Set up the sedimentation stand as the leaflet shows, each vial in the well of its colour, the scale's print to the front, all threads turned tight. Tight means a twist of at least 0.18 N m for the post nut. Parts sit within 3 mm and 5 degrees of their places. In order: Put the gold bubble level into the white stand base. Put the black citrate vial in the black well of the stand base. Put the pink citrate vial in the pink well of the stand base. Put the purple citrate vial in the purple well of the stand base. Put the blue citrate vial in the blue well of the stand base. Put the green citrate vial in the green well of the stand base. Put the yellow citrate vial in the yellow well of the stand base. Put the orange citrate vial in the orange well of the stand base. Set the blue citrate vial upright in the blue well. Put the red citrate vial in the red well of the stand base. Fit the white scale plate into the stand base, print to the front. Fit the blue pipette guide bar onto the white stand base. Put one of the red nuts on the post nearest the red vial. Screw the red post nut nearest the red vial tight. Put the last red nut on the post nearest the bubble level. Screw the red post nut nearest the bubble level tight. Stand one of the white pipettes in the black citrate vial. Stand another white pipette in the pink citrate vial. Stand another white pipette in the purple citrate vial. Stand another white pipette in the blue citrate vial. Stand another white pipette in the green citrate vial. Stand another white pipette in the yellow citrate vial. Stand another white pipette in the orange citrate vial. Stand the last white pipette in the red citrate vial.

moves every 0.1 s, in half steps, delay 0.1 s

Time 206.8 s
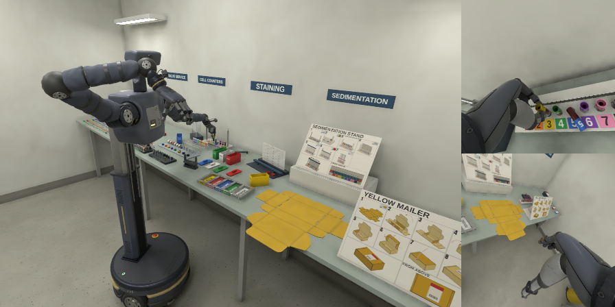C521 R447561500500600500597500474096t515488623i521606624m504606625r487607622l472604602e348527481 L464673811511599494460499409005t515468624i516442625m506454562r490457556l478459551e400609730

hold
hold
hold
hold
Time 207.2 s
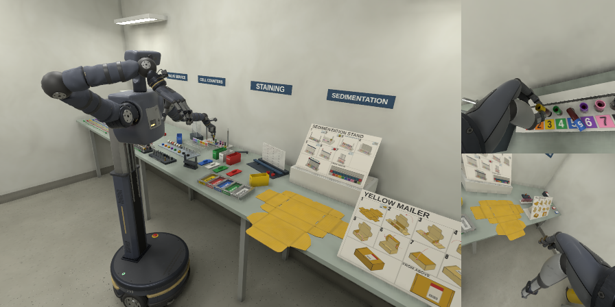C521 R447560500500600500597500474096t515488623i521606624m504606625r487607622l472604602e348527481 L464673811511599494460499409005t515468624i516442625m506454562r490457556l478459551e400609730

hold
L500506500502500502500
L500514502502500504500
L500520502
L500522500
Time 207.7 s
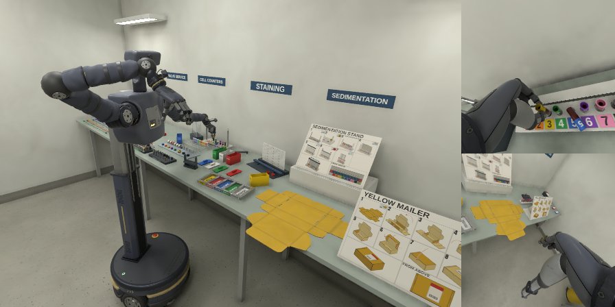C521 R447561500500600500597500474096t515488623i521606624m504606625r487607622l472604602e348527481 L464675811510599495460499408005t515468624i516442625m506454562r490457556l478459551e402609730

L500522498
L500518500
Lt503490498
hold
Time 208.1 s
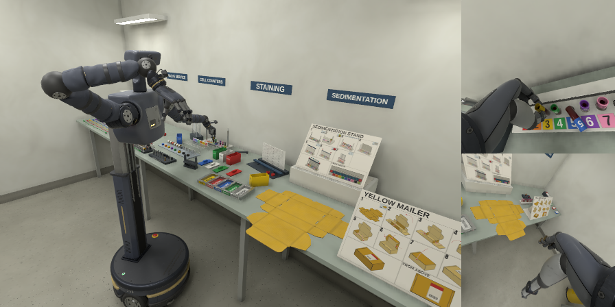C521 R447560500500600500597500474096t515488623i521606624m504606625r487607622l472604602e348527481 L464678811510599495460500409005t514468624i516442625m506454562r490457556l478459551e404610729

L500512498
hold
L500510498
L500500498
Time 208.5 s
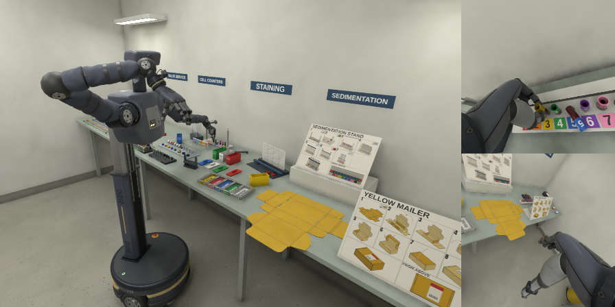C521 R447561500500600500597500474096t515488623i521606624m504606625r487607622l472604602e348527481 L464678811510599495460500409005t515468624i516442625m506454562r490457556l478459551e403610729

L500488498
L500480500
L502472500
L500478498
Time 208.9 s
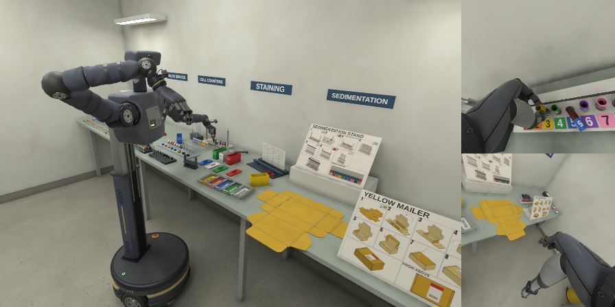C521 R447560501500600500597500474096t515488623i521606624m504606625r487607622l472604602e348527481 L465675811510599495460499409005t517469625i516443625m506454562r490457556l478459551e401609730

L500488498
L500498500
Lt500489497
hold
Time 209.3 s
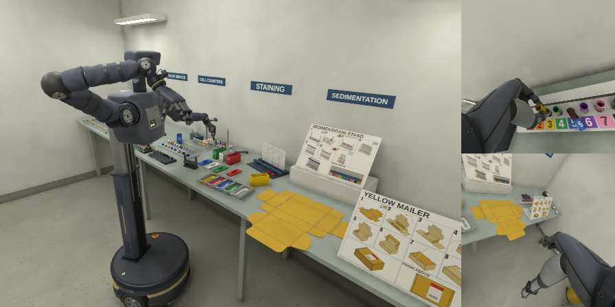C521 R447561500500600500597500474096t515488623i521606624m504606625r487607622l472604602e348527481 L465673811510599495460499408005t517469625i516443625m506454562r490457556l478459551e400609730

hold
hold
hold
hold
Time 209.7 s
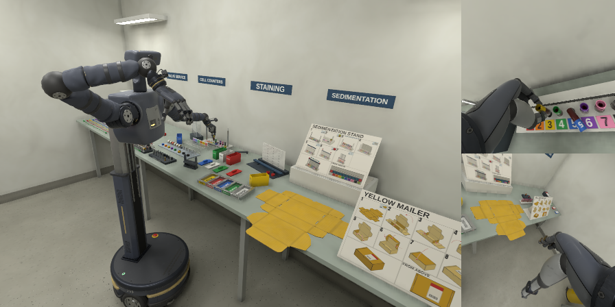C521 R447560500500600500597500474096t515488623i521606624m504606625r487607622l472604602e348527481 L465673811510599495460499408005t516469625i516443625m506454562r490457556l478459551e400609730

L498506500
L494514501
L494520501
L498522500
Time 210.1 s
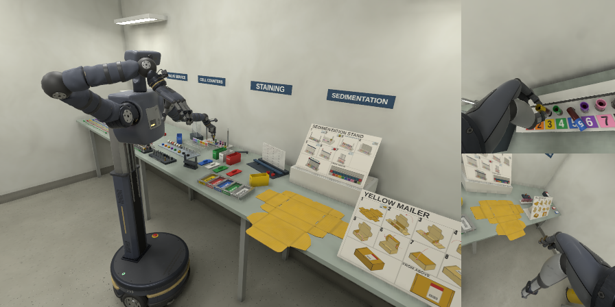C521 R447560500500600500597500474096t515488623i521606624m504606625r487607622l472604602e348527481 L464675811510599495460499408005t516469625i516443625m506454562r490457556l478459551e401610730

L500522500
L500518500
L500512500
L500504498
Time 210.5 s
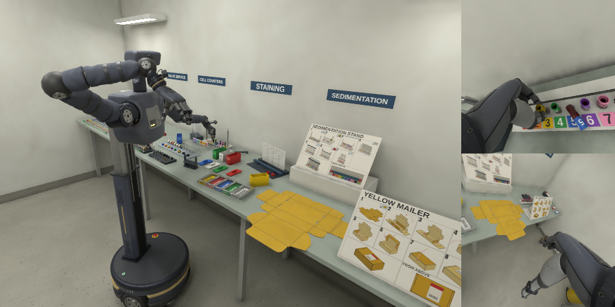C521 R447561500500600500597500474096t515488623i521606624m504606625r487607622l472604602e348527481 L464679811510599495460499408005t516468625i516443625m506454562r490457556l478459551e403611729

hold
hold
Lt500491497i501508497
Lt500497499i500503499
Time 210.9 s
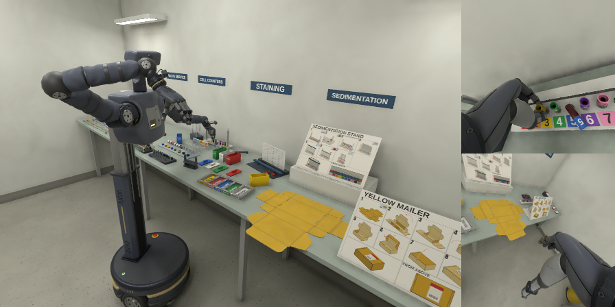C521 R447560500500600500597500474096t515488623i521606624m504606625r487607622l472604602e348527481 L464679811510599495460499408005t516469625i516443625m506454562r490457556l478459551e403611729

Lt500501500i500499500
L500498500t500502500i500498500
Lt500503500i500497500
Lt500504500i499496500
Lt500504500i499493500m500501505r500501502l500501502
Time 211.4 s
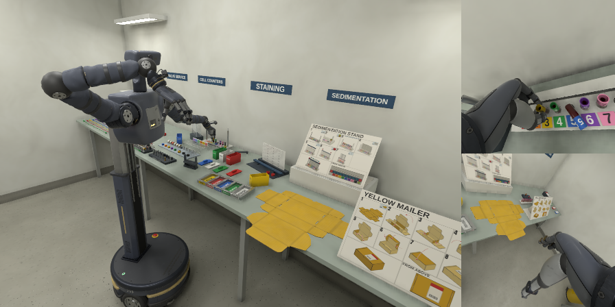C521 R447561500500600500597500474096t515488623i521606624m504606625r487607622l472604602e348527481 L464679811510599495460499408009t515471625i516440625m506454562r490457556l478459551e403611729

Lt500502500m500502507r500502506l501502505
Li500496500m500503506r500501505l500501504
Lm500500505
Lt500499500m500500505r500500502l500500502
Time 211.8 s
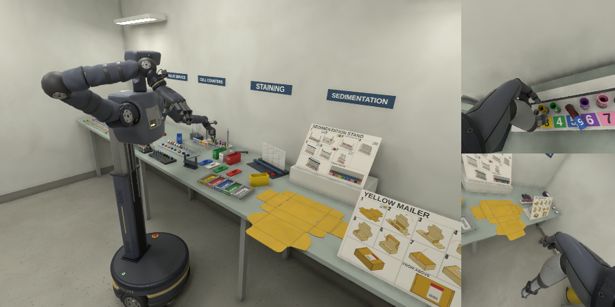C521 R447561500500600500597500474096t515488623i521606624m504606625r487607622l472604602e348527481 L464679811510599495460499408014t515474625i515433625m506457569r490459561l478460556e403611729

Lm500499504r500500502
L500496500r500500502l501500502
L500484500r500500502l501500502
L500470500
